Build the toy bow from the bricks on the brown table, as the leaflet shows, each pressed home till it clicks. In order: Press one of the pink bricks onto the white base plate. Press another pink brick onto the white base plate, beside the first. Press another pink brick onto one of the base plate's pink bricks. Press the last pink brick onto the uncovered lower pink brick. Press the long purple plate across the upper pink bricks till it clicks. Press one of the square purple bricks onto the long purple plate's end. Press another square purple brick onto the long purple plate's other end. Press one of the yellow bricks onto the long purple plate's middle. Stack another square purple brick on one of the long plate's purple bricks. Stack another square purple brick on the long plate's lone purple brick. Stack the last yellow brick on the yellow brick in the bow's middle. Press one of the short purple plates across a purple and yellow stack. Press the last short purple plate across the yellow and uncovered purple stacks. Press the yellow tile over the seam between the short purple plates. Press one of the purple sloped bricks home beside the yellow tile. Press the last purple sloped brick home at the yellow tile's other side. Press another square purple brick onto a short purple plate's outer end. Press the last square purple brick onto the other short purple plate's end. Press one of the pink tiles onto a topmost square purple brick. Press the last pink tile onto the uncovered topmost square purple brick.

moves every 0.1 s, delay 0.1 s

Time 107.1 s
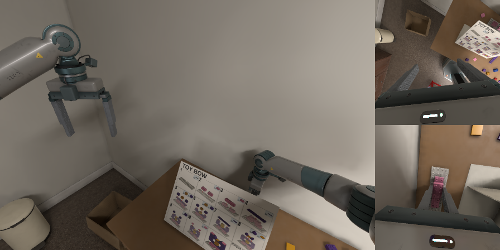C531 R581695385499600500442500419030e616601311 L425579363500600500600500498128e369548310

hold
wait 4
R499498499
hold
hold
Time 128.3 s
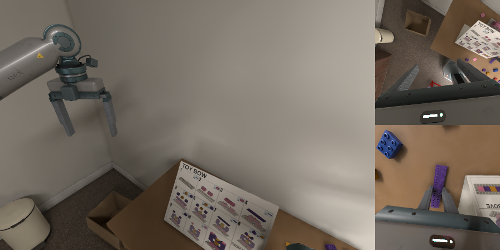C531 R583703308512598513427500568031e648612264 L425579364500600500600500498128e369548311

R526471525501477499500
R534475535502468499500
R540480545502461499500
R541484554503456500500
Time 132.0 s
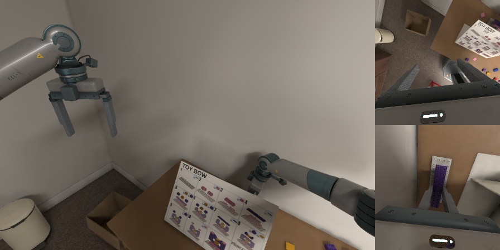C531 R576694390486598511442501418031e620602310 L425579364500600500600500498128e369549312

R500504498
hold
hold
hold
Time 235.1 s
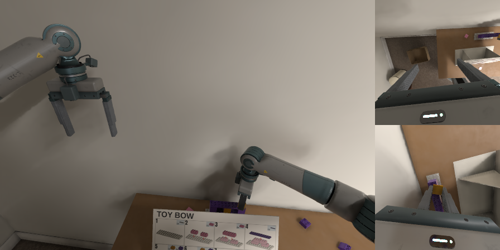C531 R558676368501600500461500408031e619606306 L425579363500600500600500498128e369548310

R465506511501474501500
R477507507501483501500
R488508503501491501500
R496508501
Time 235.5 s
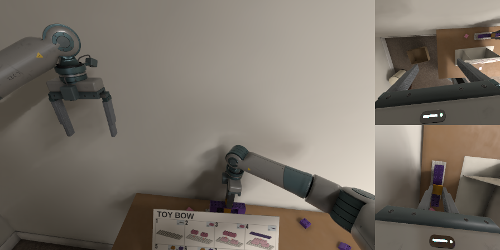C531 R546678372500600500489500401031e610606313 L425579363500600500600500498128e369548310

hold
R500502499
hold
hold
hold
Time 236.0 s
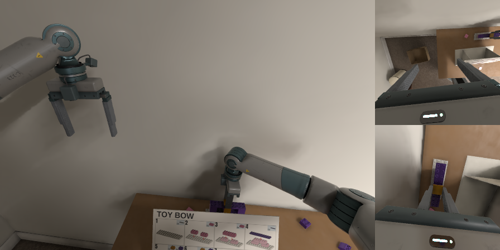C531 R546680372499600501491501400031e608607313 L425579363500600500600500498128e369548310

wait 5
R501499499
hold
hold
R503500500
R504502500
hold
hold
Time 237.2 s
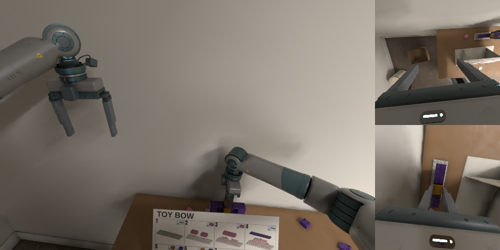C531 R546680372499600501491501400031e609607313 L425579363500600500600500498128e369548310

R501500499
R500502499
R500507499
R500511499
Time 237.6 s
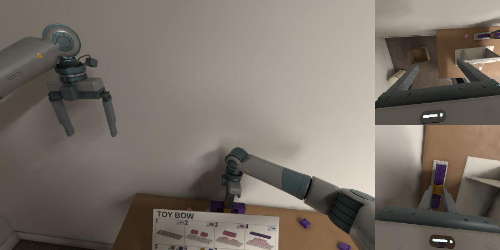C531 R547681372499600501491501400031e609607313 L425579363500600500600500498128e369548310

R501511499
hold
R501508499
R501506499
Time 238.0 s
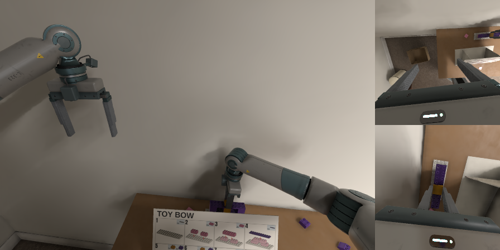C531 R547681374499600501491501400031e608607314 L425579364500600500600500498128e369549311

R501505499
hold
hold
R501503499500500500500
R501501499
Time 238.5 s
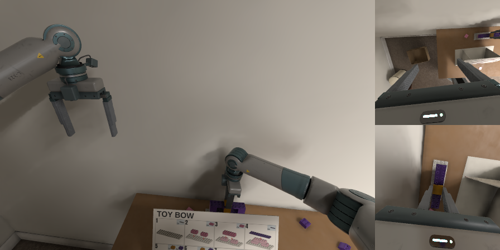C531 R547681373499600500491500400031e608607314 L425579364500600500600500498128e369548311

hold
R500500499
hold
R500502499
R500507499
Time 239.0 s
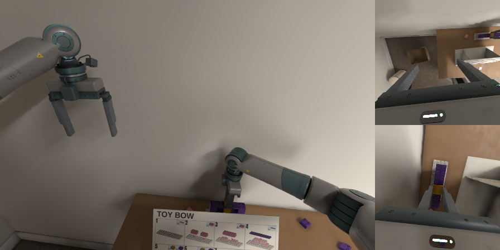C531 R547681373499600500491500400031e608607313 L425579363500600500600500498128e369548310

R500512499
R500513498
hold
R501510499
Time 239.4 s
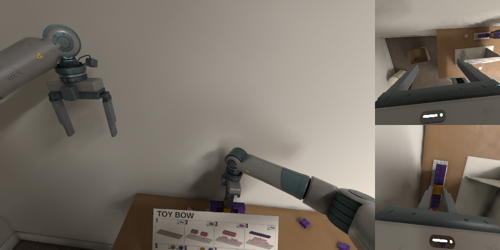C531 R547681374499600500491500400031e608607314 L425579364500600500600500498128e369549311

R501507498
R501506498
hold
hold
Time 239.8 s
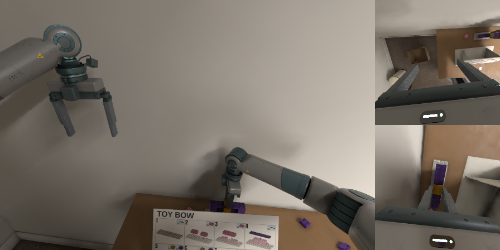C531 R547681373499600500491500400031e608607314 L425579364500600500600500498128e369549311

hold
R501503499
R501501499
hold
R500500499
